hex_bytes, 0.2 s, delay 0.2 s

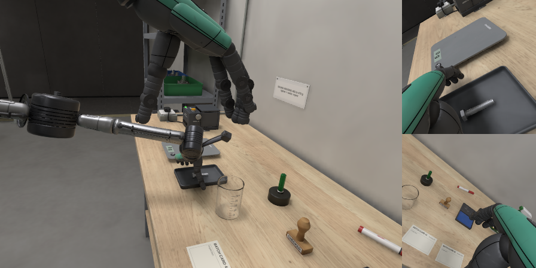R -7 83 285, 0 100 0, 95 0 32, 96, tips 15 -12 123, 21 106 124, 4 106 125, -13 107 122, -28 104 102. L 10 421 687, 18 98 12, 32 6 -94, 96, tips 15 30 113, 21 -121 114, 4 -122 115, -13 -124 111, -28 -116 93. Camera 432, 2 37 93, 100 -6 0

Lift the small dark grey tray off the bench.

800800800800800800000800800800800800800800800800800800800800800800800800800800800800000800800800800800800800800800800800800800800800
